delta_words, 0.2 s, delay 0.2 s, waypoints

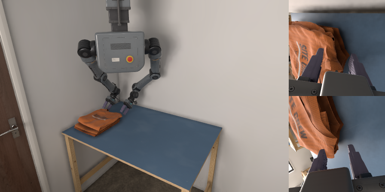R -216 828 1681, -51 64 -57, 42 77 48, 46. L -400 828 1776, -47 71 -52, 47 71 53, 54. Base. Camera 892, 0 37 93, 100 1 0

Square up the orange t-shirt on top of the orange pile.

R left 6 down 3 away 6 cw 8 L right 11 down 3 near 8 tipaway 1 ccw 3 tipright 1 B500500500
